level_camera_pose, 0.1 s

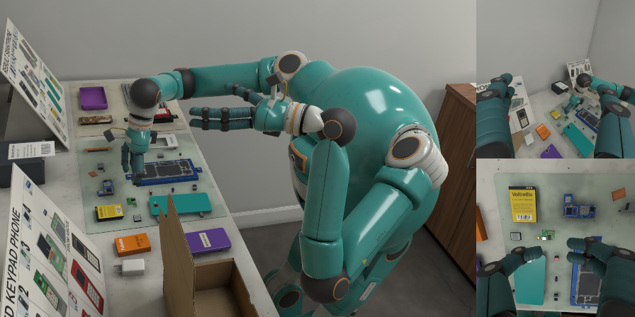R -199 781 1092, -13 99 -7, -37 2 93, 33, tips 0 -27 130, 12 23 131, -12 23 131. L -1 444 886, -92 7 39, 39 -1 92, 126, tips 0 75 145, 12 -74 147, -12 -74 147. Base. Camera 846, 5 54 84, 100 -10 0
R450695523487599493463502593033t500500500i500500500m500500500 L500611471408507539539499592126t500500500i500500500m500500500 B500500500

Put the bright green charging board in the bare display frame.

R450701520493600496468502595026t500503499i500496499m500496499
